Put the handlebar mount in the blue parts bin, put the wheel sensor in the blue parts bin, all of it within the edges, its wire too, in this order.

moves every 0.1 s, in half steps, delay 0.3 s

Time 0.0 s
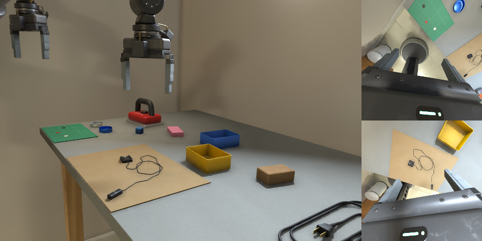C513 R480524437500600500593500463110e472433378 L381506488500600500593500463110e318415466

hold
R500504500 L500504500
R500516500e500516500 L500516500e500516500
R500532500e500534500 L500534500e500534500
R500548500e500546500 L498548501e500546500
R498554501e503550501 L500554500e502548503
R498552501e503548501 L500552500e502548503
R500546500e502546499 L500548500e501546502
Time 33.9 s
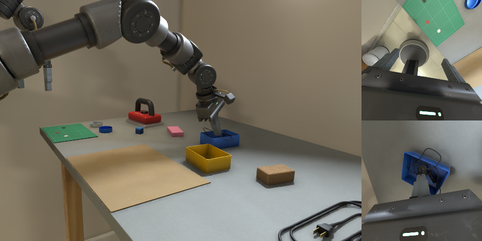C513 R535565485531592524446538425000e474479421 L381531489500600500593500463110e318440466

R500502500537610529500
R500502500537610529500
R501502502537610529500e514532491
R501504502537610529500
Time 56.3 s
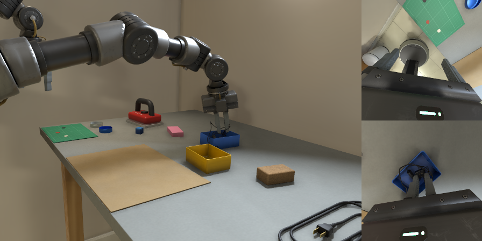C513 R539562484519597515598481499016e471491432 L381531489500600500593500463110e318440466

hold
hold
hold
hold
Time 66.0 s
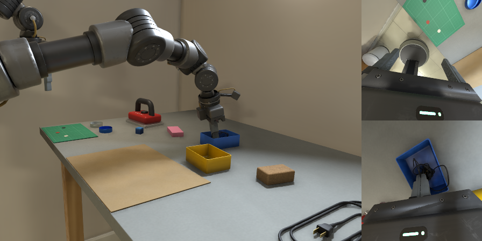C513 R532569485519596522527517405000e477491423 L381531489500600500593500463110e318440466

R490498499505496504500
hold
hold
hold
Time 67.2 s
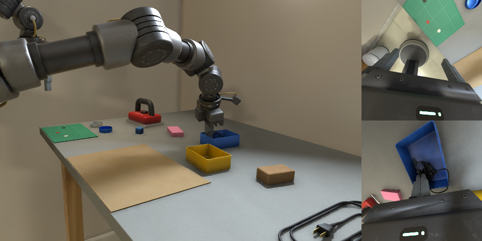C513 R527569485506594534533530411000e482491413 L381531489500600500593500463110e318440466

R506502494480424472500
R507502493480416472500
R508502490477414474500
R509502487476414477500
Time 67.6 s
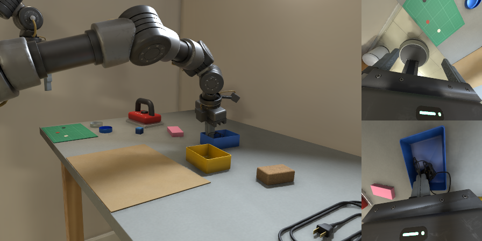C513 R528570484506595529556521420000e480490416 L381531488500600500593500463110e318440466

R508502490477412479500
R506502491477414482500
R506500491478420483500
R505500492480430487513e485508528
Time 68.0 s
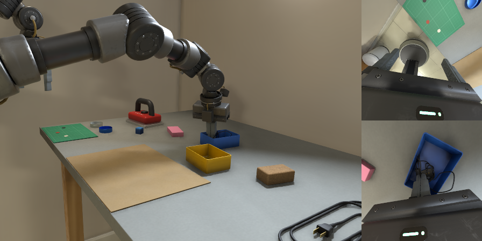C513 R529570482508598518594498466000e476488424 L381531489500600500593500463110e318440466

R504500495489456493500e495514518
hold
hold
R499496498
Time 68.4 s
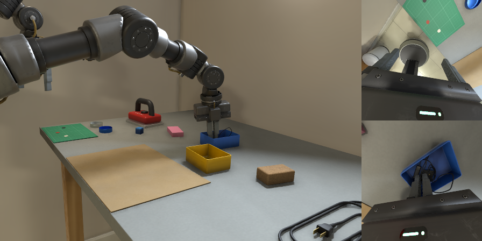C513 R530570481511599509597487520013e472487430 L381531489500600500593500463110e318440466

R497486499
R496474498500500500500
R496464498e496488500
R495460496e496488500
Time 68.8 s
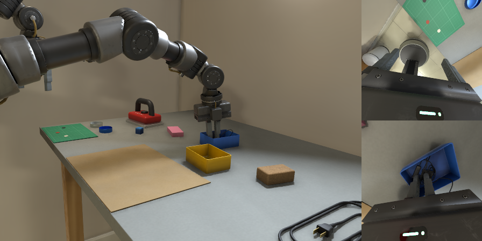C513 R531570481511599509597487523013e472488430 L381531489500600500593500463110e318440466

R494464499e497496502
R495470496e498500504
R496482498
hold
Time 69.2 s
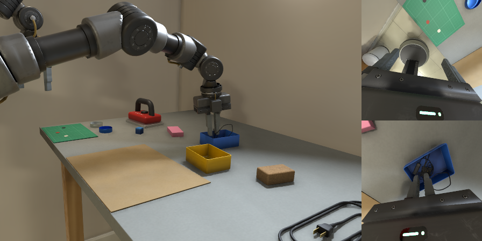C513 R530563480511599509596487523013e471486430 L381531489500600500593500463110e318440466

hold
hold
hold
hold
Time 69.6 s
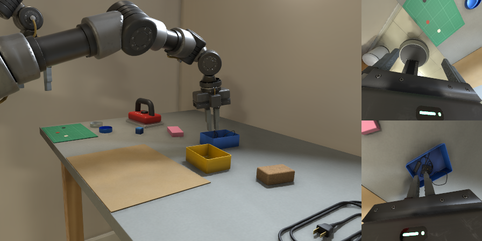C513 R529560480511599509597487523013e471485430 L381531489500600500593500463110e318440466

hold
hold
hold
hold
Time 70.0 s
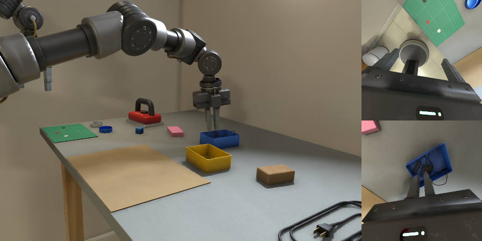C513 R529560480511599509597487523013e471485430 L381531489500600500593500463110e318440466

R500498500
hold
hold
hold
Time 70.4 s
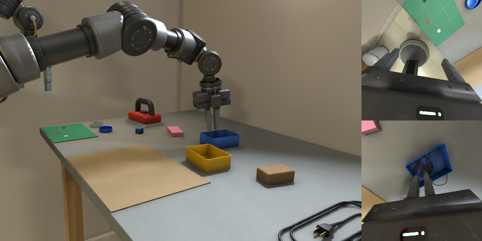C513 R529560480511599509597487523013e471485430 L381531489500600500593500463110e318440466

hold
hold
hold
hold
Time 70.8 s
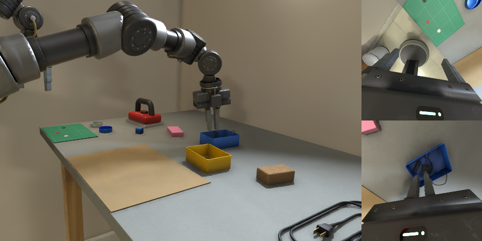C513 R530560480511599509597487523013e471485430 L381531489500600500593500463110e318440466

hold
hold
hold
hold
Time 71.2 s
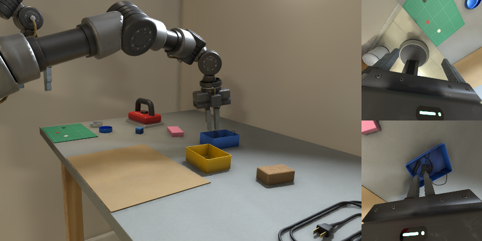C513 R529560480511599509597487523013e471485430 L381531489500600500593500463110e318440466

hold
hold
hold
hold
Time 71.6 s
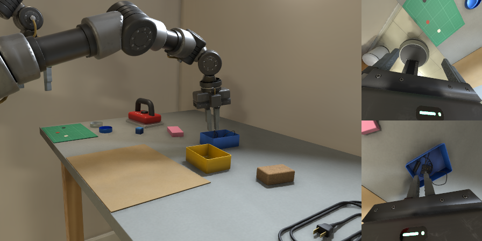C513 R529560480511599509597487523013e471485430 L381531489500600500593500463110e318440466

hold
hold
R502482499502514499500e498502504
R504466495504532500505e496490500
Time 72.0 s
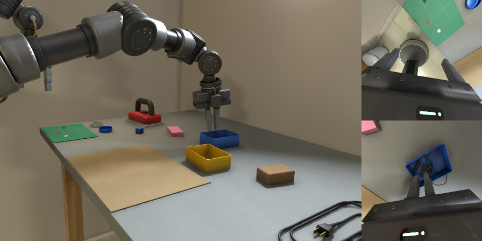C513 R529560480511599509597487523013e471485430 L381531489500600500593500463110e318440466

R518462491512562500500e501492494
R536470482517590501506e508496486
R549486476523606502500e515504479
R552500474523604502500e518510477
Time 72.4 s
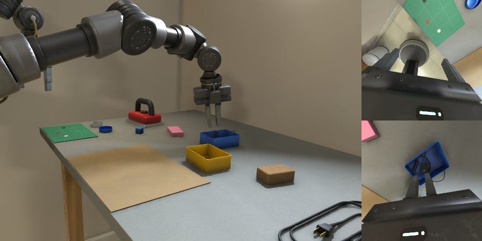C513 R530556479512599509599487508018e470485430 L381531489500600500593500463110e318440466

R546520483521588503500e518520484
R535536492517566501500e515524490
R523542499510538501500e512524493
R514534503504514500477
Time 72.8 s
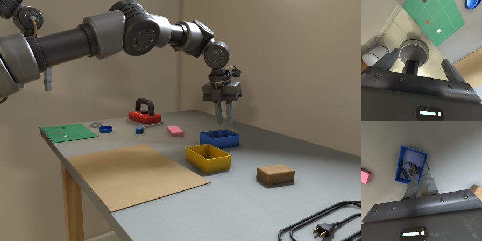C513 R540553475519597513580492441023e473485427 L381531489500600500593500463110e318440466

R506520501
hold
hold
R500498500
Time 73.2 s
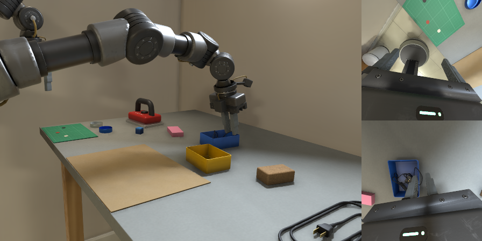C513 R544561475522597514564497423013e475490426 L381531489500600500593500463110e318440465

hold
hold
hold
hold
hold
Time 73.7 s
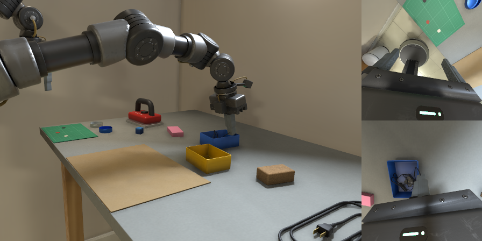C513 R544561475522597514564497423000e475491426 L381531489500600500593500463110e318440465

hold
R498498501
hold
R498498501
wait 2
R495500515495472496500
R492500529491444489500
R490504540487422482500
R491510541484412479500
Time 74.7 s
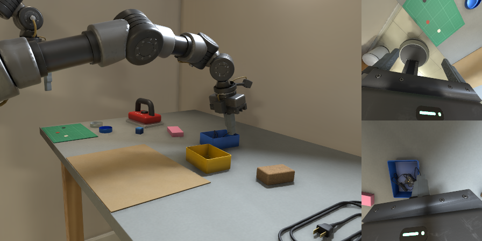C513 R544561475522597514564497423000e475491426 L381531489500600500593500463110e318440465

R494524535482410478500
R496534528482410478500
R499538524483416480500
R501534521483418480500
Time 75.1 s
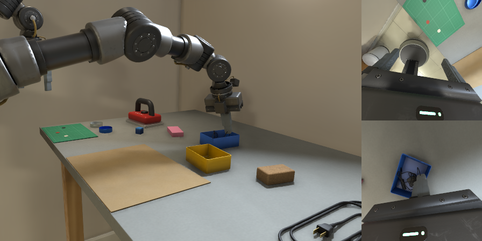C513 R542562482524595517591483463000e473489428 L381531489500600500593500463110e318440465

R500522512480416480500
R499508503474410478500
R500500500472402478500e497494502
R500498500471396476500e503500501
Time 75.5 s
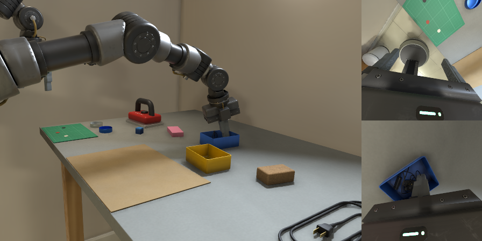C513 R542569487526594520594470517000e473491430 L381531489500600500593500463110e318440465

R502500499469394477500
R500502500469392477500e499500498
R498500501469392477500e501502497
R499500498471394476500
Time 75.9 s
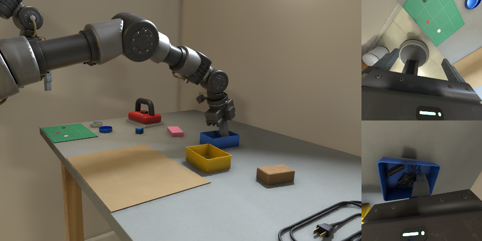C513 R542570488527594521549468581000e472490431 L381531489500600500593500463110e318440466

R500500500468392475500e498500501
R500500500468392475500e501502497
R498500501469392477500
R500500500469392477500e501500497
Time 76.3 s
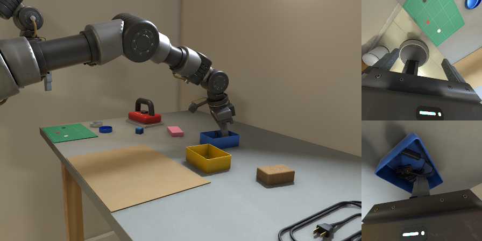C513 R542571487527594521475486596000e472490431 L381531489500600500593500463110e318440466

R500498500468392475500e501502497
R499500498471394476500
R499502498469394477500e500500500
R500500500469392477500e502502499
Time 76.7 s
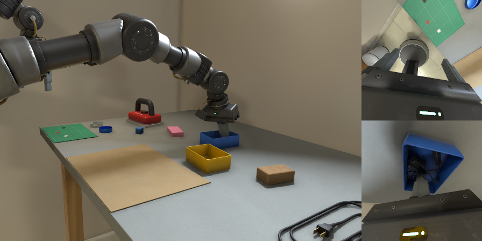C513 R542571488527594521415513552000e472490431 L381531489500600500593500463110e318440466

R500500500472400478500
R500500500476414480500e500500500
R498500501484446486500
hold
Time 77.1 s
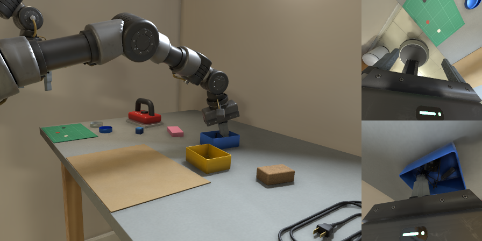C513 R542571487527594521408532477000e472490431 L381531489500600500593500463110e318440466

hold
hold
R499498498510534508500
R497498499520568516500
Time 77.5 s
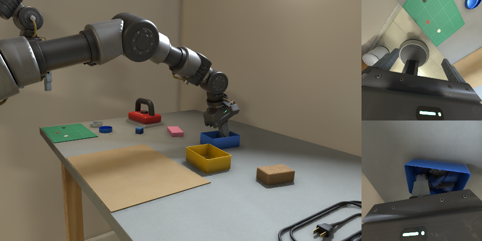C513 R542571488528594521429535439000e472490431 L381531489500600500593500463110e318440465

R497500499526590522500
R497500499527592521500
R498500497526586519500e505500497
R498500497521574515510
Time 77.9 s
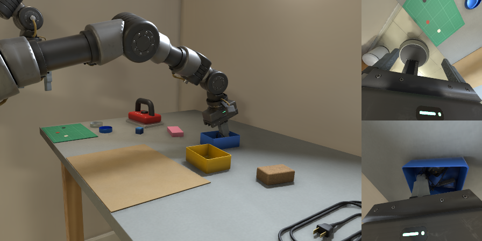C513 R542571487527594521416534458000e473491430 L381531489500600500593500463110e318440465

R497498499514548510500
R498500501
R500500500
R499498498
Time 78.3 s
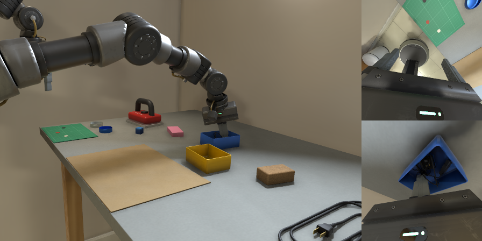C513 R542571487527594521405523519003e474491429 L381531489500600500593500463110e318440466

R495486496
R491472494
R490462492
R489460490
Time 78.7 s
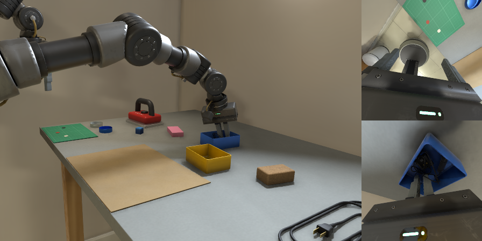C513 R542571487527594521406521528010e474491429 L381531489500600500593500463110e318440466

R490464492
R491468494
R493482497
hold
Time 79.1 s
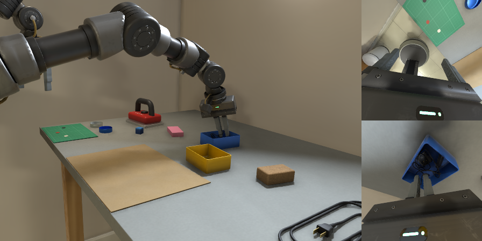C513 R540565486528594521406521528010e473485426 L381531489500600500593500463110e318440466

R497500499
hold
hold
R500498500506522506500
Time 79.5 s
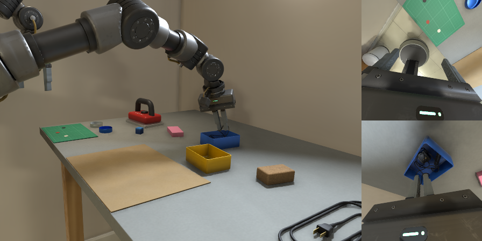C513 R538561485527594521406521528010e473482425 L381531489500600500593500463110e318440466

R500500500514546510500
R500500500517560513500
R502502499518562514500
R500500500517560513500
R500498500515554512500
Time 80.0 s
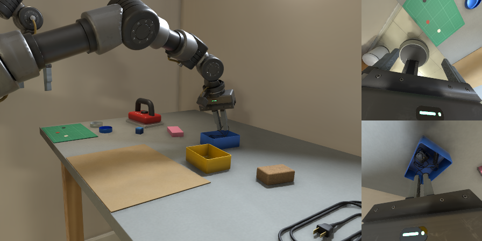C513 R538560485527594521409518537010e473482425 L381531489500600500593500463110e318440466

R497490499510534508500
R495484496
R492480495500502500500
R492480495
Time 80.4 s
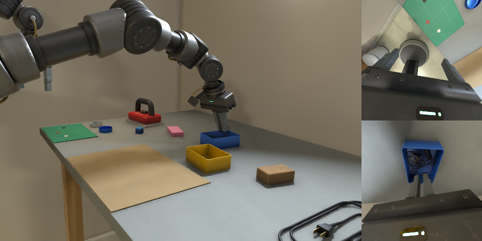C513 R539561485527594521435502576010e474484424 L381531489500600500593500463110e318440466

hold
hold
hold
hold
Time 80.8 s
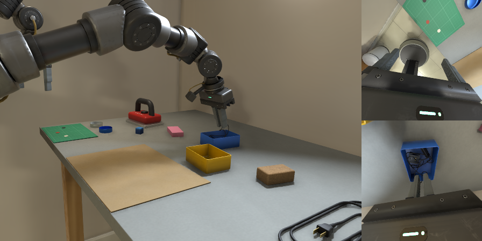C513 R537557484527594521440500580010e474482423 L381531488500600500593500463110e318440466

R500498500
R500496500500500500504
R495486496498500501500
R490470492498500504522
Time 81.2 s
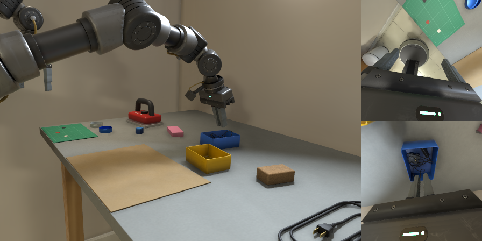C513 R537557484527594521440500580010e474482423 L381531489500600500593500463110e318440466

R480448487495500508500
R470434479492500510523
R462428474492500510500
R460432471492500510514
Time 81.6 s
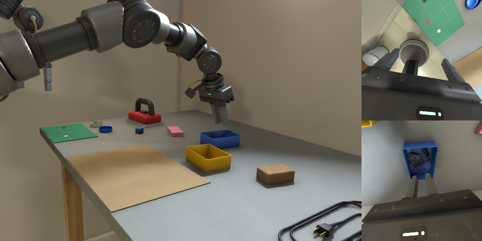C513 R537554483526594520440500580028e473480423 L381531489500600500593500463110e318440466

R467448474492500510500
R473462479
R484480489496500505500
hold
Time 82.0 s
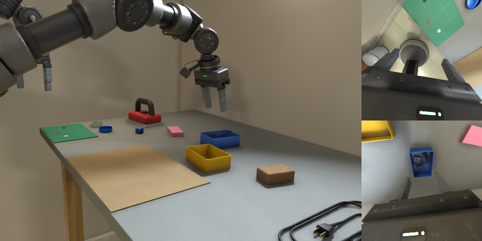C513 R530541478520597515440500580060e469471421 L381531489500600500593500463110e318440466

hold
R500500500
hold
hold
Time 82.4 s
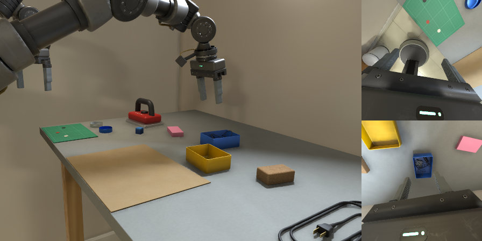C513 R526535476516598513439500580060e467467421 L381531488500600500593500463110e318440466

hold
hold
hold
hold
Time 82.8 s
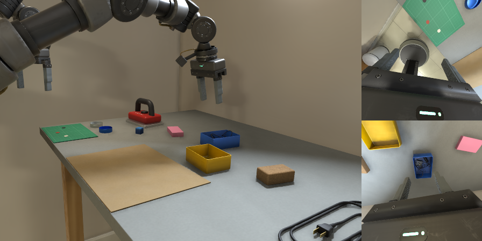C513 R526535476516598513439500580060e467467421 L381531489500600500593500463110e318440466

hold
hold
hold
hold
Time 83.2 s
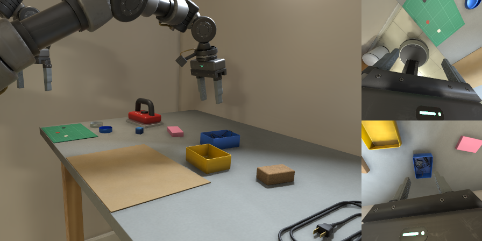C513 R526536476516598513439500580060e467467421 L381531489500600500593500463110e318440466

done
